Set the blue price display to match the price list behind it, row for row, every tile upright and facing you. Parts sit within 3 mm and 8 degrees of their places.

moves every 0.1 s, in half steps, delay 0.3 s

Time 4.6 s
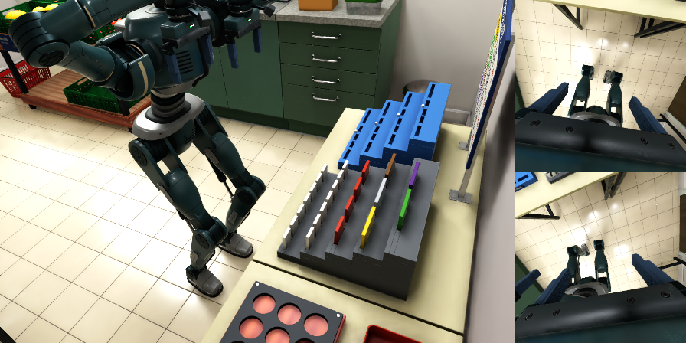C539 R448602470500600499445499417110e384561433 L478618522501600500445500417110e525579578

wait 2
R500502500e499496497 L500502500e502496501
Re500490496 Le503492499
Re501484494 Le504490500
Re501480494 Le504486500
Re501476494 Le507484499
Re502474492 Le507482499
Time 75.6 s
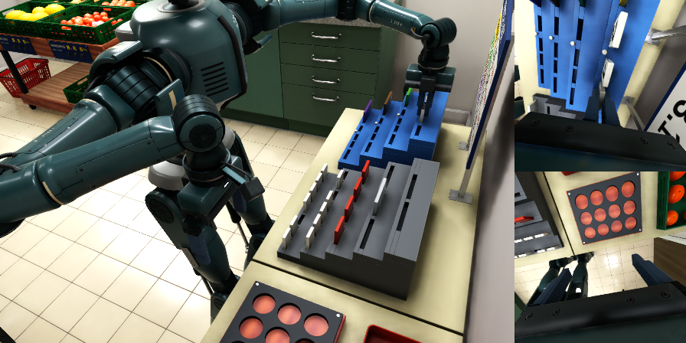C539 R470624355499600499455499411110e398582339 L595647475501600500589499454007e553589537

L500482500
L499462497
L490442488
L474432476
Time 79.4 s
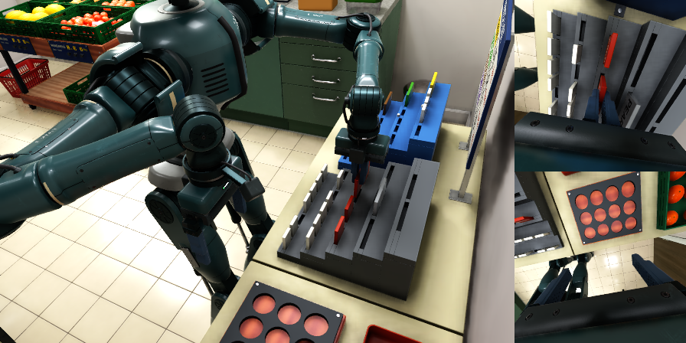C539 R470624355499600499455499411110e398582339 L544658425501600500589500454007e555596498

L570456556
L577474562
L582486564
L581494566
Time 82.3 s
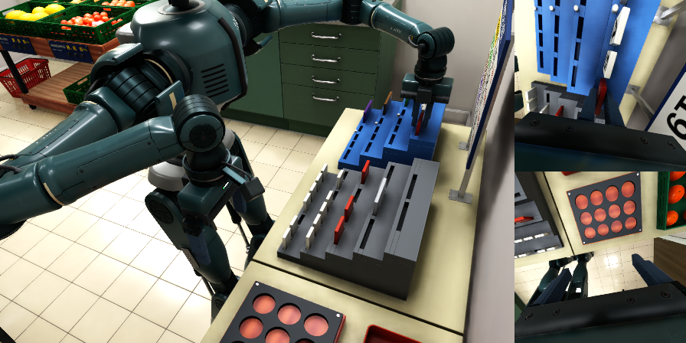C539 R470624355499600499455499411110e398583339 L589648462500600500589500455020e556589529

L496452498
L487434498
L463434493
L430452488
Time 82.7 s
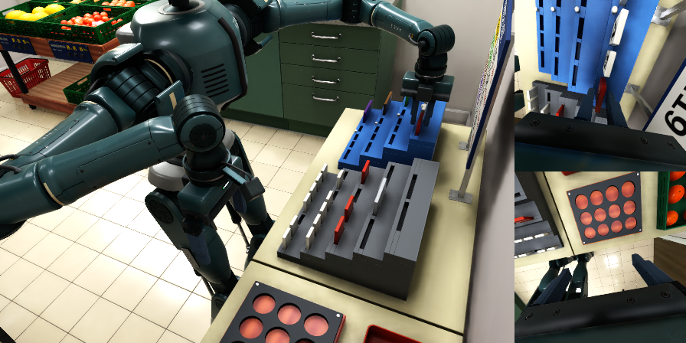C539 R470624355499600499455499411110e398583339 L589645462500600500589500455022e556588529

L409480485
L401510483
L400530482
L404540482
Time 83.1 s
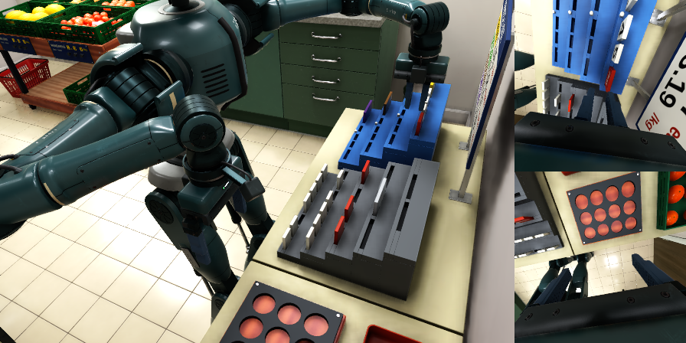C539 R470624355499600499455499411110e398583339 L580632461501600500589499455022e555584531

L404544482
L404548482
L408552484
L412556484
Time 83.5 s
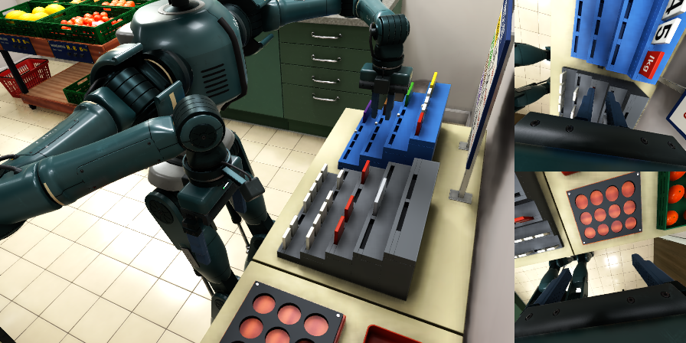C539 R470624355499600499455499411110e398583339 L559637457501600500589499455022e555586531

L418562487499502502500
L422570487
L435580488
L449586491
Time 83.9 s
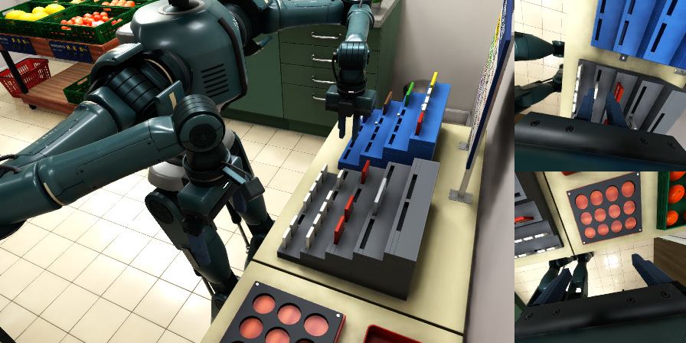C539 R470624355499600499455499411110e398583339 L539649453501600500589499455022e556592526

L465586494e489544477
L482578496
L494564499
L500546500
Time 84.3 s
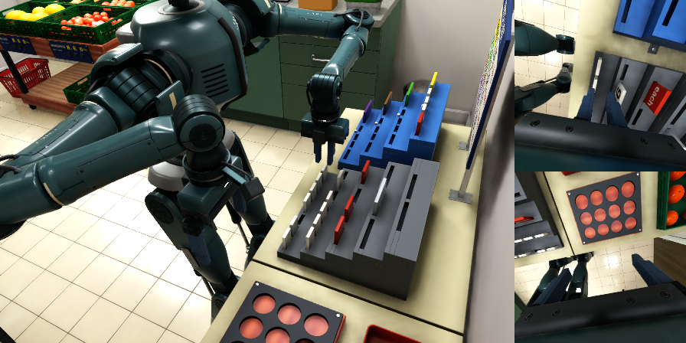C539 R470624355499600499455499411110e398583339 L525666451501600500589500454022e555603518

L500526500
L500510500
hold
hold
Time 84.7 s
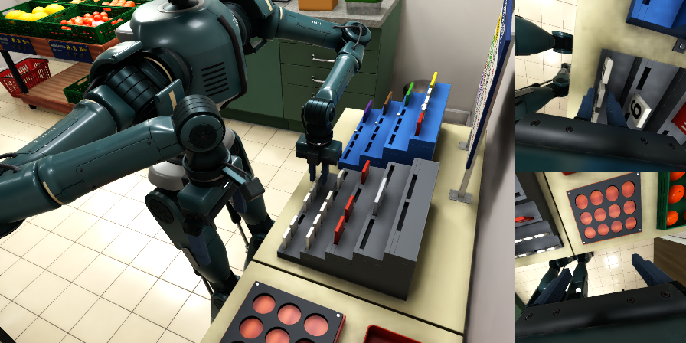C539 R470624355499600499455499411110e398582339 L523680450501600500589500454022e553610516

L500500500500500500478
hold
hold
hold
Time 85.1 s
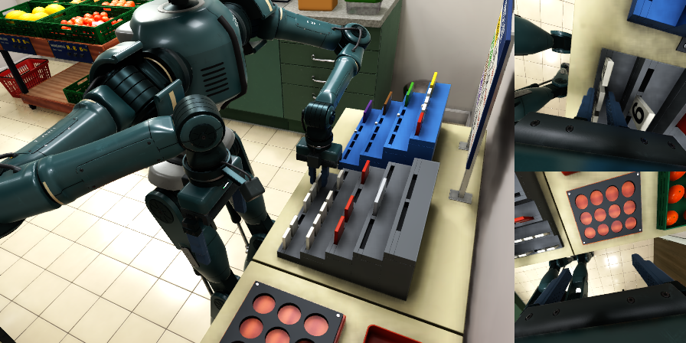C539 R470624355499600499455499411110e398582339 L523682450500600500589500454022e553610516

L500496500
L500480500
L502462501
L504438502
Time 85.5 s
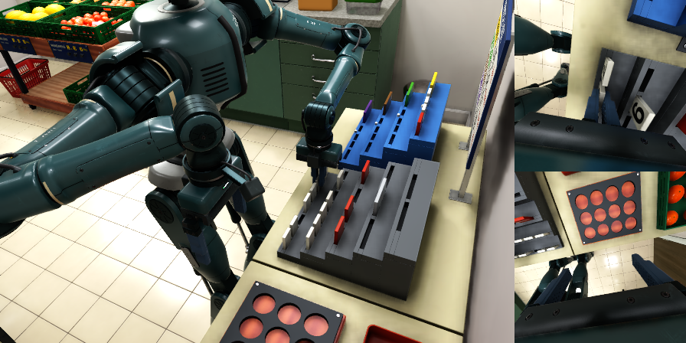C539 R470624355499600499455499411110e398582339 L522682450500600500589500454007e553610516

L505416503
L510402507
L516396512
L528398520
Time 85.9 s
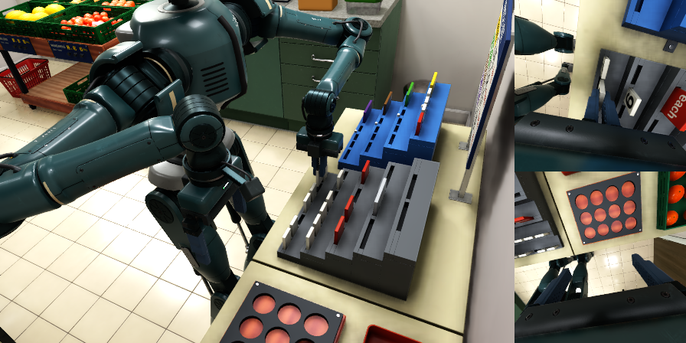C539 R470624355499600499455499411110e398582339 L523671450501600500589499454007e554606517

L539406530e502440546
L553418541
L567434550
L579458556
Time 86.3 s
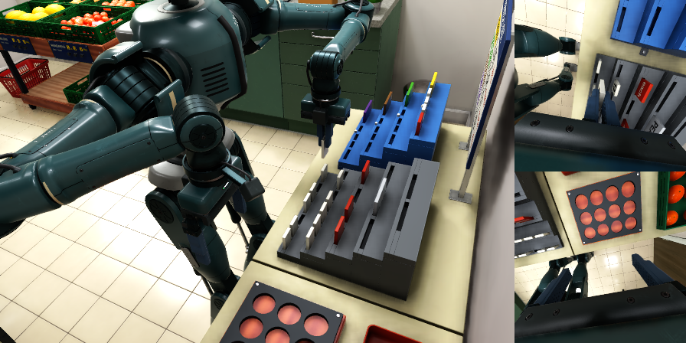C539 R470624355499600499455499411110e398582339 L528649454501600500589499454007e556595522

L587478563
L588496565
L588510565
L588520565499498497500
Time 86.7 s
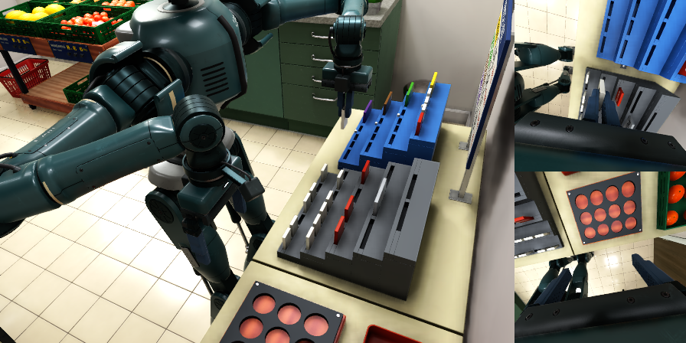C539 R470624355500600499455499411110e398582339 L543636465500600500589500454007e553586537

L588524565
L588526565
L587528564
L587526564500500500500e485500522
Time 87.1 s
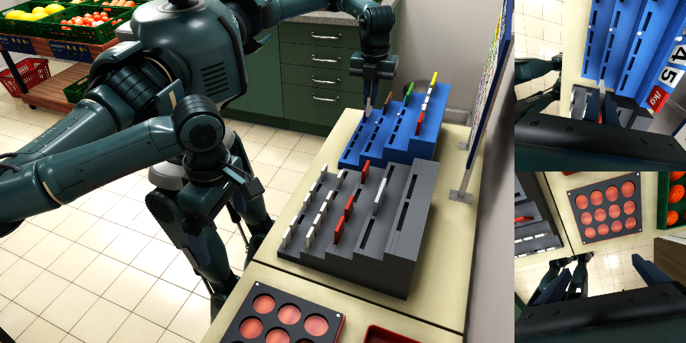C539 R470624355500600499455499411110e398582339 L562638480500600499589499455007e547587552

L583526563e493498510
L572528553
L559530544
L538530527
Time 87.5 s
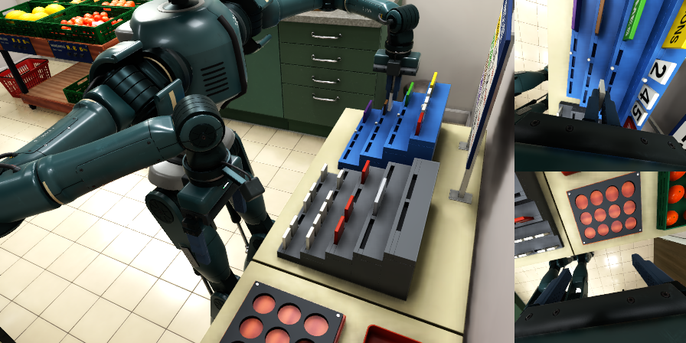C539 R470624355500600499455499411110e398582339 L581644494500600499589500455007e542588558

L518528513
L507518503
hold
hold
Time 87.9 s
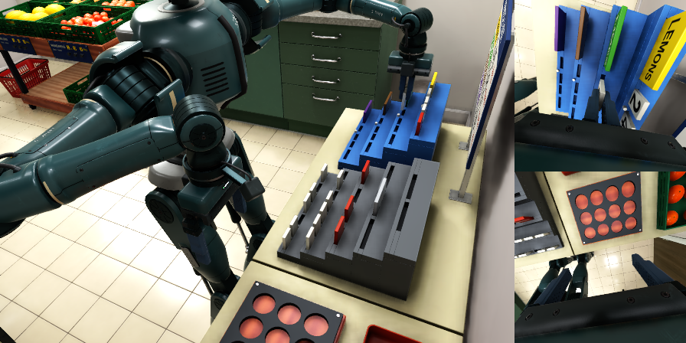C539 R470624355499600499455499411110e398582339 L591650502500600499589500455007e542589559

hold
hold
L499510502
L499522502
L499530502
